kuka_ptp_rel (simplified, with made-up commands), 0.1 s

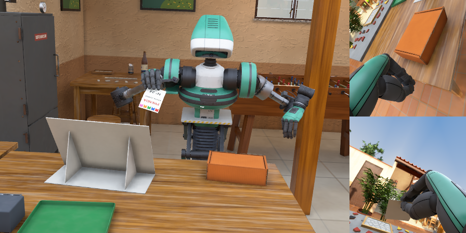R joints 61 55 -39 111 -3 -37 75, 669 -215 1183, 89 19 -41, 42 -7 90, 0, tips 15 37 124, 21 47 125, 4 53 125, -13 54 121, -28 49 109. L joints -5 57 34 121 87 -86 -27, 403 364 942, 0 0 -100, -74 67 0, 0, tips 14 -39 124, 22 -48 125, 5 -49 125, -12 -51 122, -27 -53 109. Torso joints 217. Base. Camera 2110 -52 1461, -96 -6 -26, -7 100 4

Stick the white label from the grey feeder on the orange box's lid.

R: PTP_REL {A1 0.02, A2 0.02, A3 0.00, A4 0.12, A5 0.01, A6 -0.10, A7 -0.02}
L: PTP_REL {A1 -0.08, A2 -0.11, A3 0.16, A4 0.03, A5 0.01, A6 -0.07, A7 -0.07}
L: GRIP(0.5)
SET_base({forward -2.9, left 16.2, turn_left -0.31})
